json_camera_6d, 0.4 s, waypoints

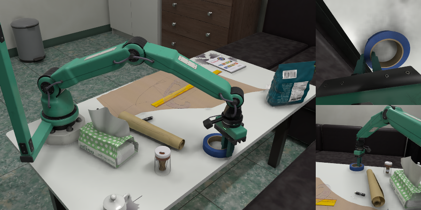R 242 162 1091, 0 85 53, -46 -47 75, 18. Camera 1230, 0 -85 -53
{"arm": {"position": [0.242, 0.162, 1.091], "rotation": [-0.886, 0.244, -0.395, -0.465, -0.465, 0.754], "gripper": 0.018}}

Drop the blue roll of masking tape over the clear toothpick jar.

{"arm": {"position": [0.231, 0.086, 1.035], "rotation": [-0.885, 0.246, -0.395, -0.465, -0.464, 0.754], "gripper": 0.000}}
